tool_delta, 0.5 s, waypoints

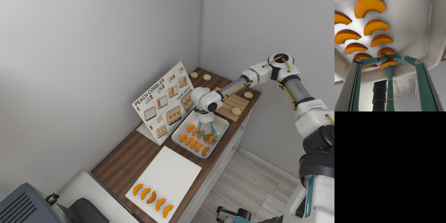R 177 962 594, 24 96 -18, 97 -21 15, 24, tips 0 -18 199, 14 9 199, -18 11 200. Base. Camera 989, -6 77 64, 100 7 0

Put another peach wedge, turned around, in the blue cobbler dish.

R501499505500500500485t499501500i496500499m507496498 B500500500
